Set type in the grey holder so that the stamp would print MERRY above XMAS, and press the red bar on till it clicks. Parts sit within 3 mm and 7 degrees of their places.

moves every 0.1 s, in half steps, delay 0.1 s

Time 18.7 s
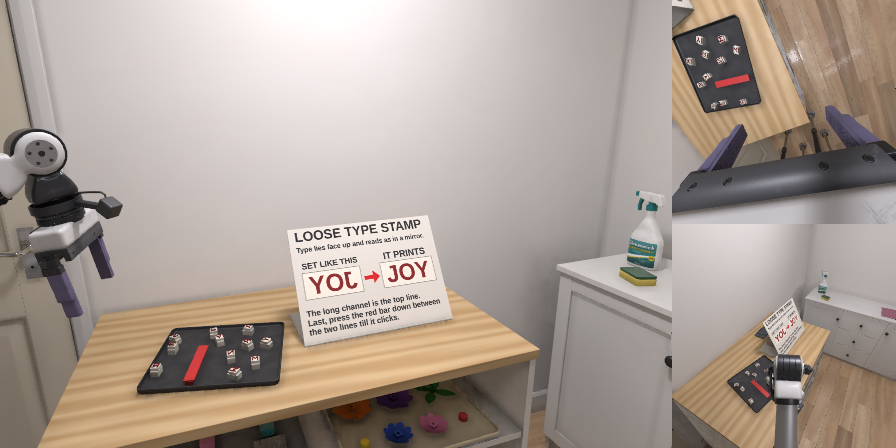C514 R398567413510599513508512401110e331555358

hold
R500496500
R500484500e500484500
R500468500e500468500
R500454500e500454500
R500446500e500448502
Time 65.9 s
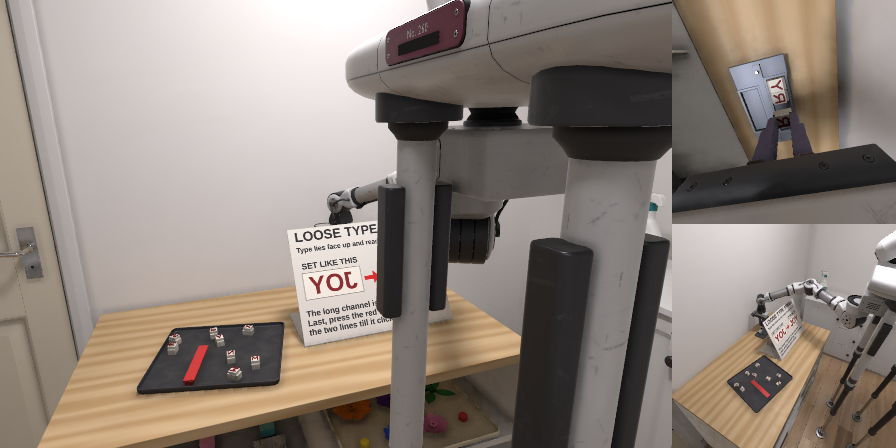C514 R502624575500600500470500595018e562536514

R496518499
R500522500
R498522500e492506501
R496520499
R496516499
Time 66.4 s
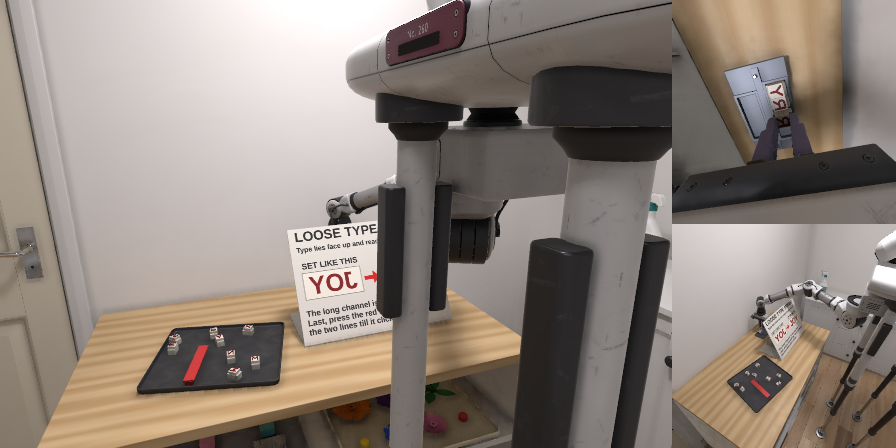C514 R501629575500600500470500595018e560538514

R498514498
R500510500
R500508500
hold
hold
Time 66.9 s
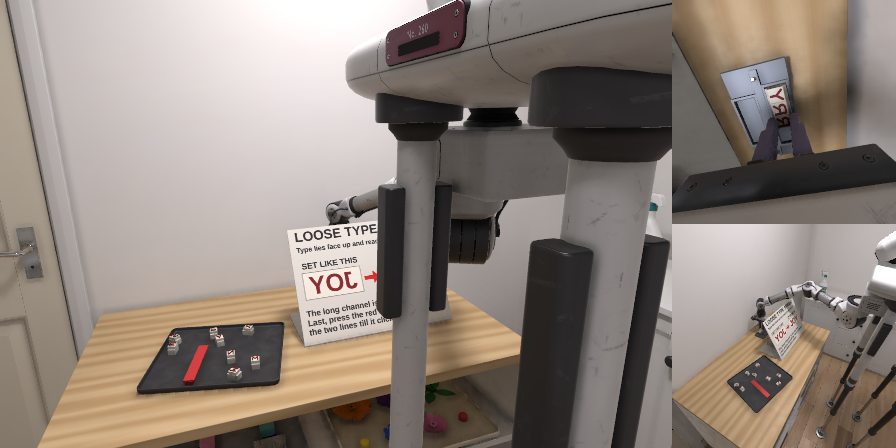C514 R501631575500600500470500595018e560540515

R498500500500500500514
R498500500500500500512
hold
hold
hold
hold
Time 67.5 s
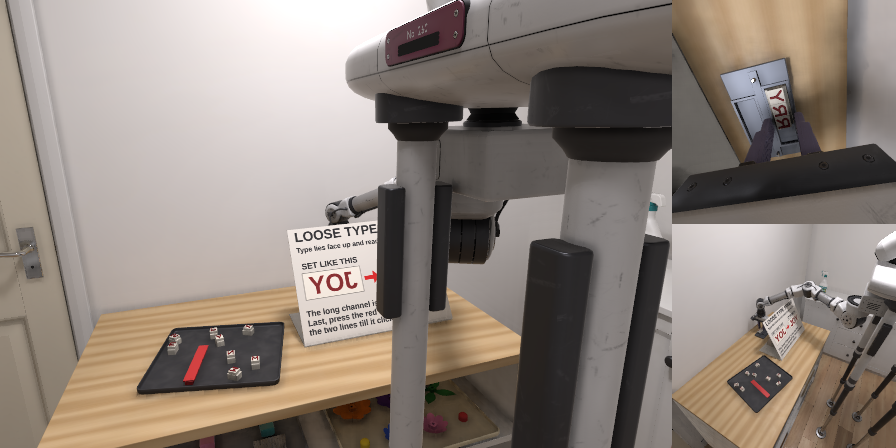C514 R501631575500600500470500595030e559540515

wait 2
R500482500
R495462495
R469456477500502500500
R438466455
R411476438500504500500
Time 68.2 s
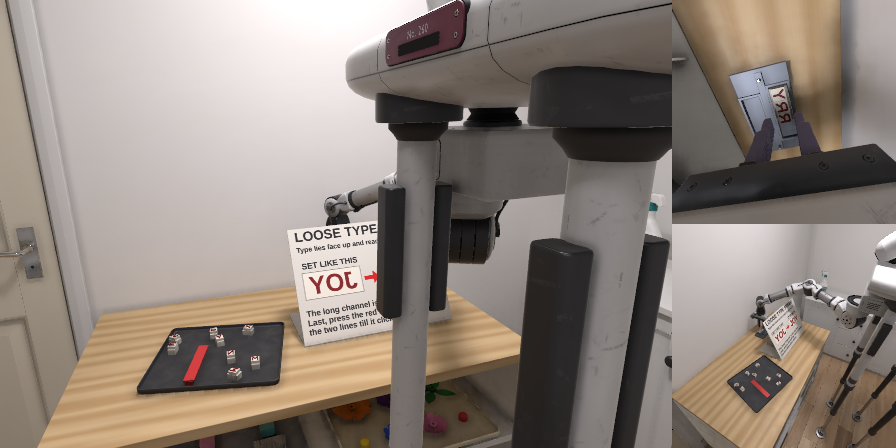C514 R499625573500600500471500596030e560536514

R399484428
R394488423500504500500
R394490423498504500500
R394488423498506500500
R393488421500508500500
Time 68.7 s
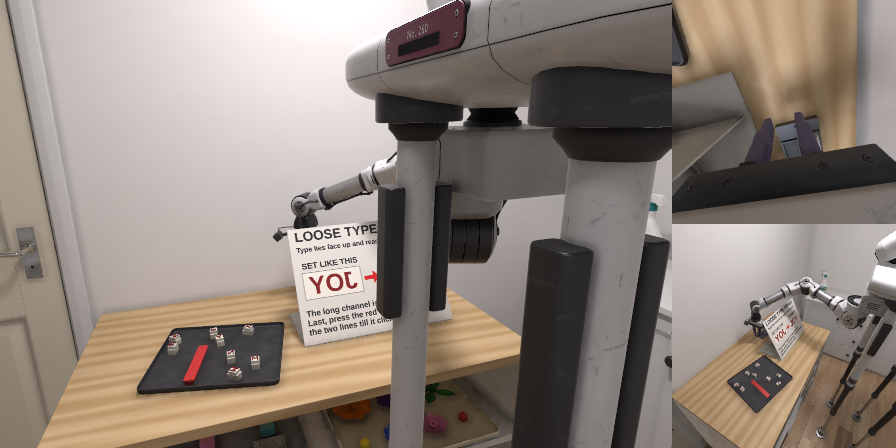C514 R476621557500600501473500596030e547531514

R395490420500510502500
R397492418498510502500e426488486
R398496416499512504500e428490483
R400498411499512506500
R401502409498514509500
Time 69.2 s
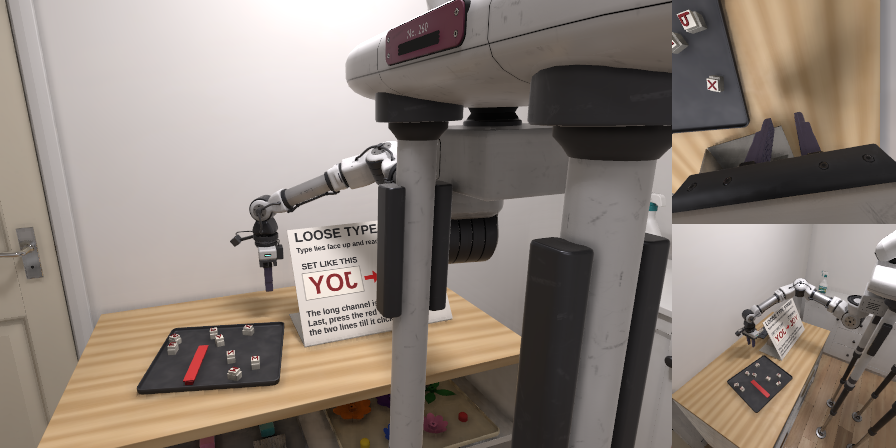C514 R446619535499600500483500598030e528528511

R403502409498514511500
R405504408498512513500
R405504406500510512500
R404506404498510513500
R407506406498508513500
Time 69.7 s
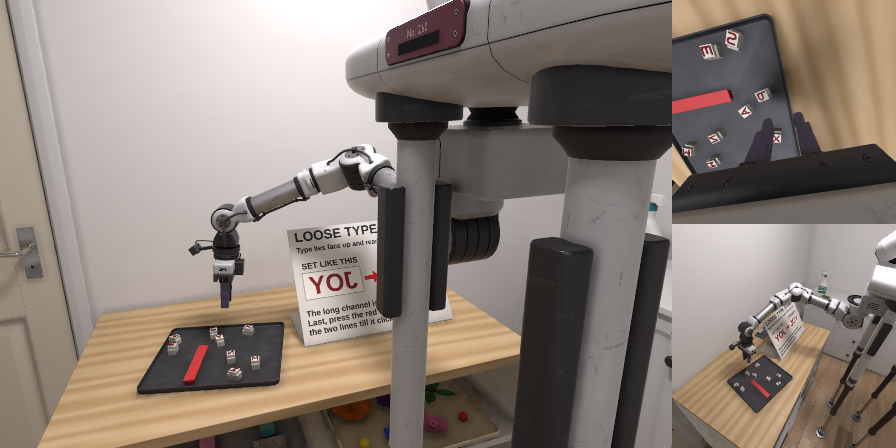C514 R421619511490600500494500600030e511530506

R409508409500506512500
R417510416500504512500
R435520435500502510500
R456530462499502506500
R477526484
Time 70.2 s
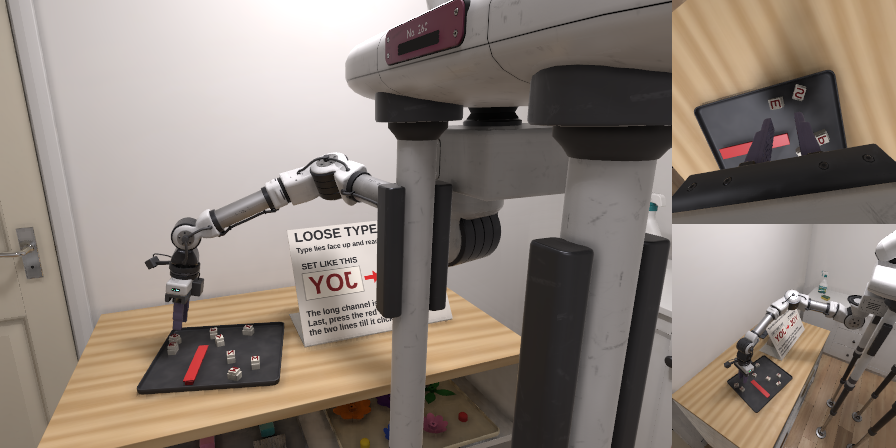C514 R399622489481598500499500600030e495534497

R491514496500500502500
hold
hold
R500500502
hold
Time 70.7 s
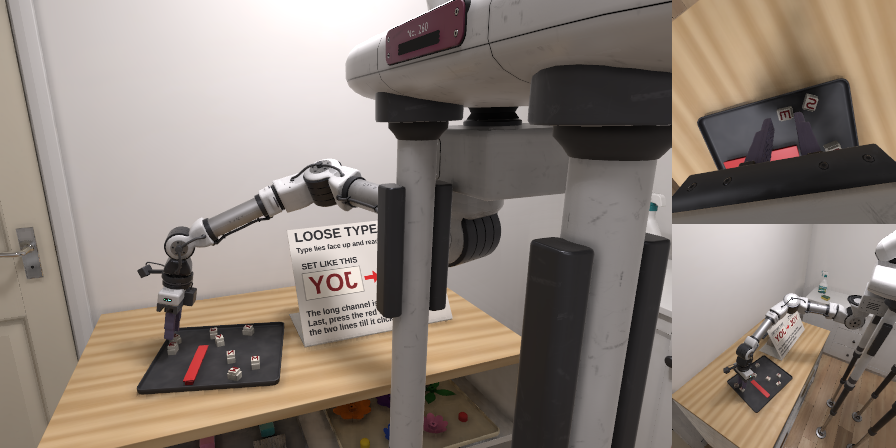C514 R396626487479598500499500600030e493537495

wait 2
R498514500
R494528501
R492536501
R494532501
R496522499
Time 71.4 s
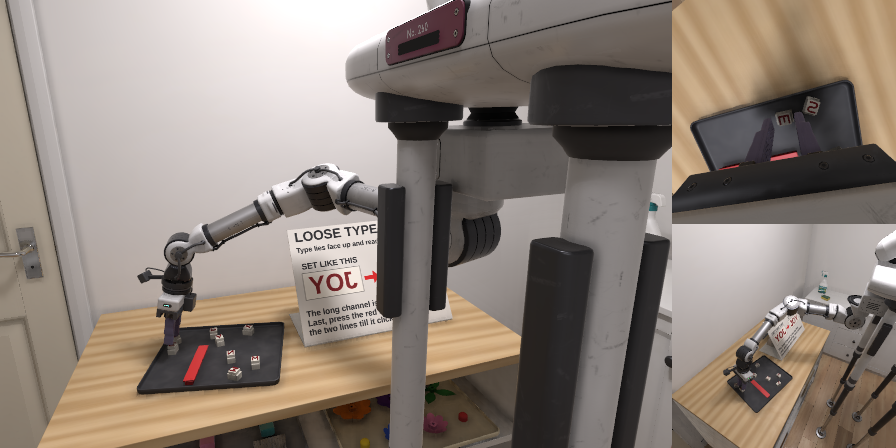C514 R395630488479598500499500600030e491540495

R498514498
R498506500
hold
hold
R500500500500500500470
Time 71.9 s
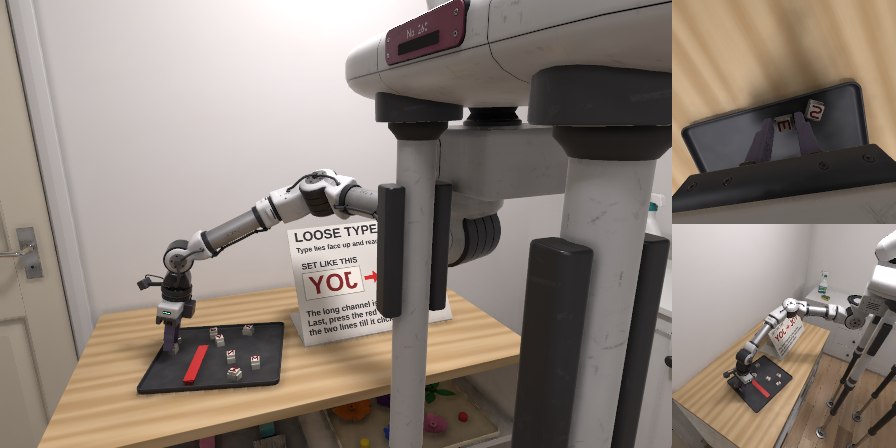C514 R395634488479598500499500600030e490542494

hold
hold
hold
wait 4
R500482500
R503462504500502500500
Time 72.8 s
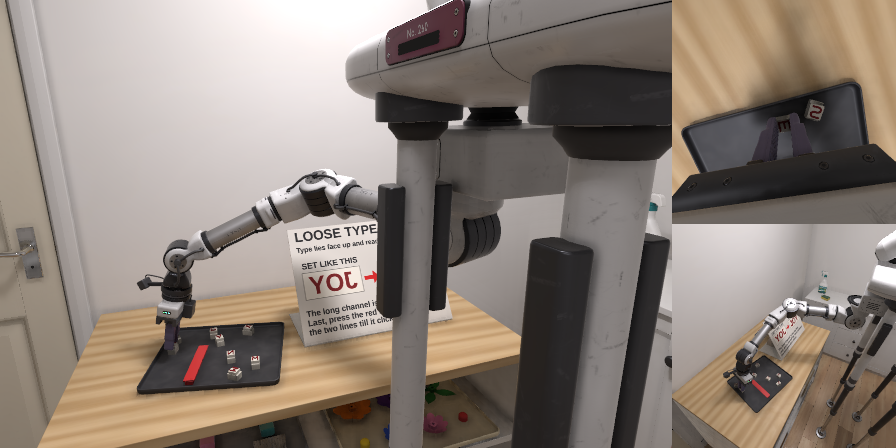C514 R395634488479598500499500600018e490542494

R516446521500514500500
R535446544500528500500
R557458573500546500500e550446527
R574474592498560500500e559448530
R584486600498570500500
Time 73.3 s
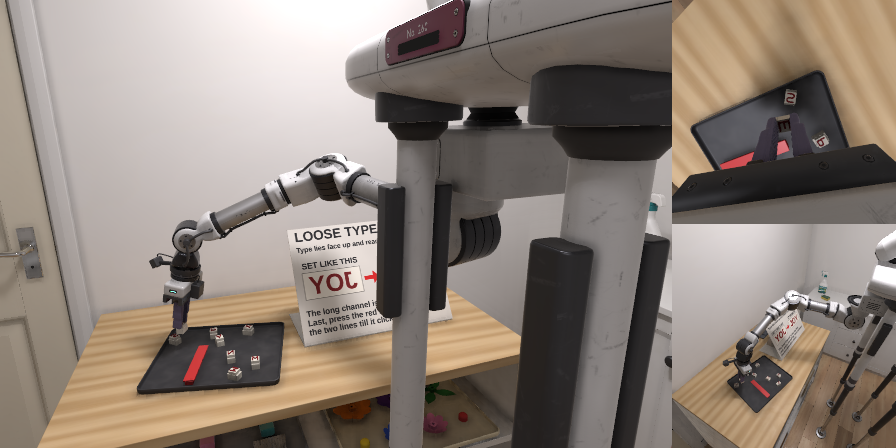C514 R401622496479598504518500598018e497532498

R587488602500574500500e565472530
R588490599500576498500e563484529
R590492599500578498500e560488525
R590494597500578500500e560498525
R591494595500578500500e559498521
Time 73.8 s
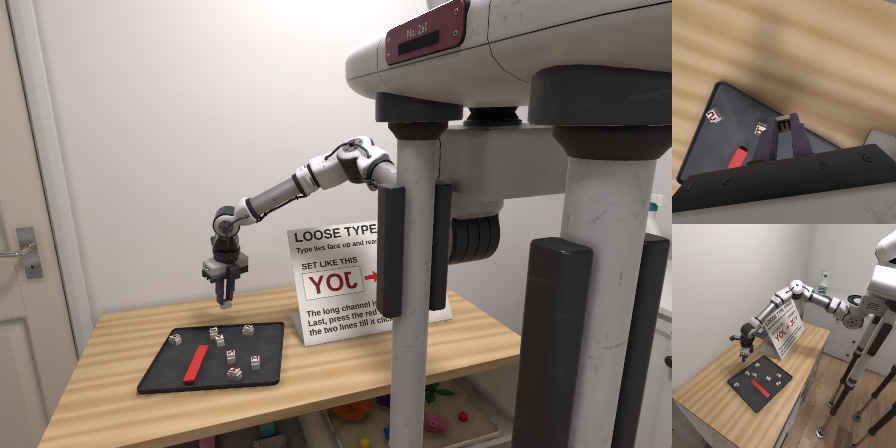C514 R424619522486598515575500567018e514525505

R595494592500580500500e552494517
R597494591500580500500e554500516
R602496584500580500500e556504516
R605496580500580500500e551502513
R608494577500578498500
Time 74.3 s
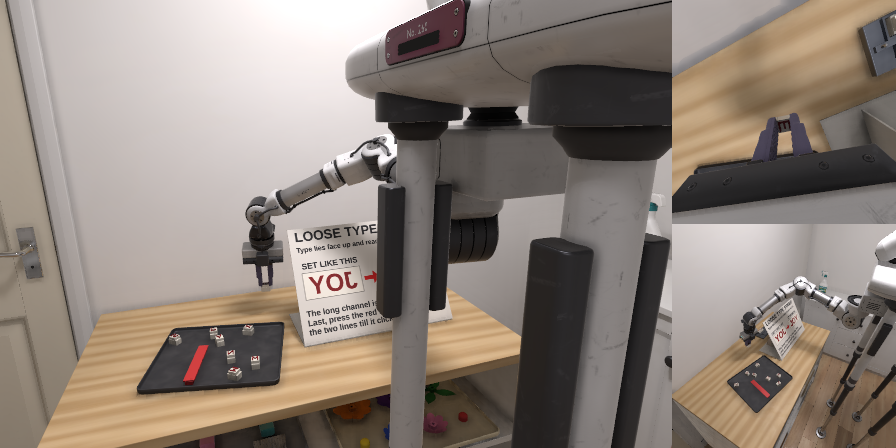C514 R449618545499598521600501502018e529525510

R610496573500578500500e553506510
R612498566500576500500e559514511
R614500564500576500500e557516510
R616500561500572500500e550506505
R615502559500570500500
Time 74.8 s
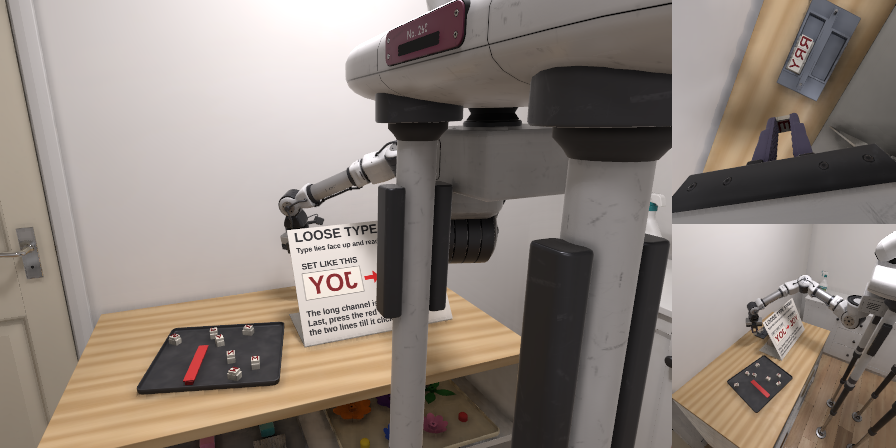C514 R477617563513598516578500437018e543526513

R612506554500564500500
R605510547500558498500
R578522534500542498500
R547530520500526500500
R520526508500512500500
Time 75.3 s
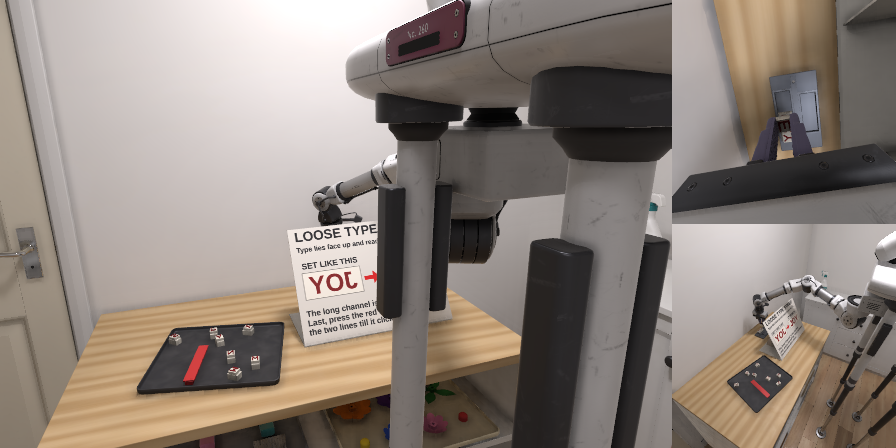C514 R504619576520598507535500406018e553529514

R507514505
hold
R500502500
hold
hold
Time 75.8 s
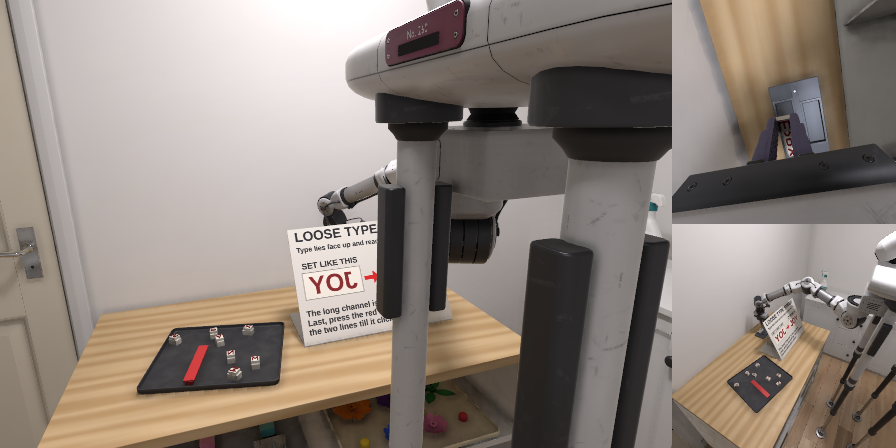C514 R507623577520598506530500404018e554531514

hold
R498504498
R498510498500498500500
R500518498
R500522498
R498522498
R498520498
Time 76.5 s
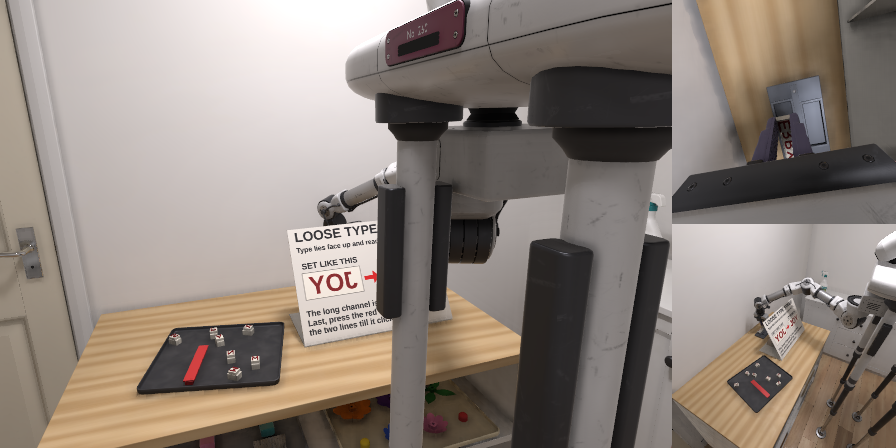C514 R506626576520598506530500405018e553533514

R498518500
R498514500
R498510500
R500506500
R500504500
